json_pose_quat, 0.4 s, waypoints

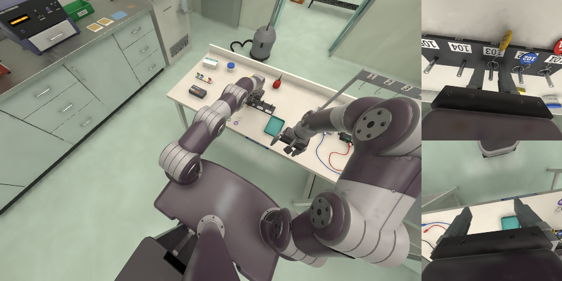R 398 -122 147, 0 0 -100, 0 100 0, 94. L 720 136 30, 39 -3 -92, 8 100 0, 32. Camera -4 33 763, 37 23 -90, 53 -85 0
{"right": {"position": [0.398, -0.122, 0.147], "rotation": [0.001, 0.001, -1.000, -0.001], "gripper": 0.094}, "left": {"position": [0.720, 0.136, 0.030], "rotation": [0.201, 0.038, 0.979, -0.009], "gripper": 0.032}}

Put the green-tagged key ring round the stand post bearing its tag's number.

{"left": {"position": [0.704, 0.145, 0.076], "rotation": [0.185, 0.034, 0.982, -0.005]}}
